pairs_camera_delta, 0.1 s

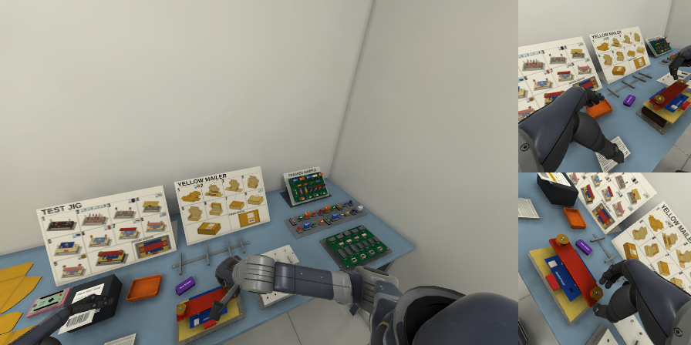R -93 364 548, 0 85 53, -73 -36 58, 36, tips 15 21 125, 23 72 125, 6 72 126, -10 40 66, -22 39 60. L -416 398 435, 53 60 60, 6 68 -73, 96, tips 15 12 123, 21 -106 124, 4 -106 125, -13 -107 122, -28 -104 102. Base. Camera 715, 0 -85 -53

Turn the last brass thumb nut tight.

R: position x=+0 y=+9 z=+6 rotation rx=+0.0 ry=+0.1 rz=+0.0 grip=-1 thumb thumb_x=-1 thumb_y=+0 thumb_z=+0 index index_x=+0 index_y=-1 index_z=+0 middle middle_x=+0 middle_y=+0 middle_z=+0 ring ring_x=+0 ring_y=+0 ring_z=+0 little little_x=+0 little_y=+0 little_z=+0 | L: position x=+0 y=+0 z=+0 | base forward=+0 left=+0 turn_left=+0.0
